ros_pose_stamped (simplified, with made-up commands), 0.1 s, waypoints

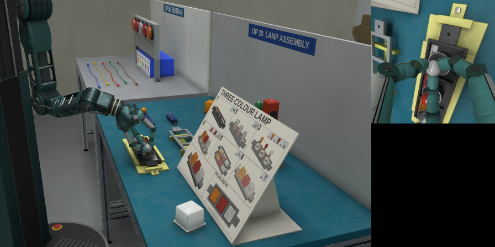R 504 -50 62, 48 14 -87, -84 -22 -50, 17, tips 0 -16 151, 15 8 151, -14 8 151. Base. Camera 975 -1211 608, -26 90 -35, 96 28 1
pose: {position: {x: 0.5043, y: -0.0497, z: 0.0622}, orientation: {x: -0.765, y: 0.591, z: -0.152, w: 0.208}}
gripper: {position: 0.0165}
thumb: {thumb_x: 0.0000, thumb_y: -0.0162, thumb_z: 0.1510}
index: {index_x: 0.0146, index_y: 0.0085, index_z: 0.1514}
middle: {middle_x: -0.0144, middle_y: 0.0083, middle_z: 0.1513}
base: {forward: 0.0000, left: 0.0000, turn_left: 0.000}

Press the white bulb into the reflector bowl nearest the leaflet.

pose: {position: {x: 0.5038, y: -0.0504, z: 0.0451}, orientation: {x: -0.768, y: 0.587, z: -0.160, w: 0.201}}
gripper: {position: 0.0238}
thumb: {thumb_x: 0.0000, thumb_y: 0.0129, thumb_z: 0.1324}
index: {index_x: -0.0199, index_y: -0.0133, index_z: 0.1208}
middle: {middle_x: 0.0201, middle_y: -0.0124, middle_z: 0.1216}
base: {forward: -0.0008, left: 0.0000, turn_left: 0.000}
